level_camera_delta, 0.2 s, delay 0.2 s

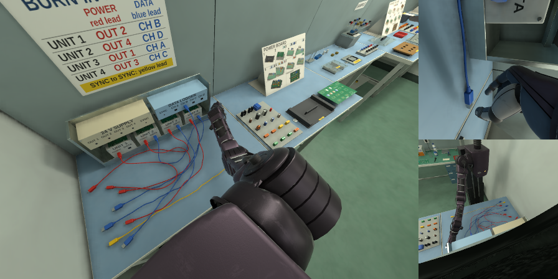R 73 619 631, 60 67 43, -58 0 82, 15, tips 13 20 105, 13 59 105, 5 36 62, -8 33 55, -18 33 50. Base. Head -45 55. Camera 1525, 0 82 57, 100 0 0

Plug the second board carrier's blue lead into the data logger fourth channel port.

R501500502500500500499t500500500i500500500m500500500r500500500l500500500 B500500500 E500500
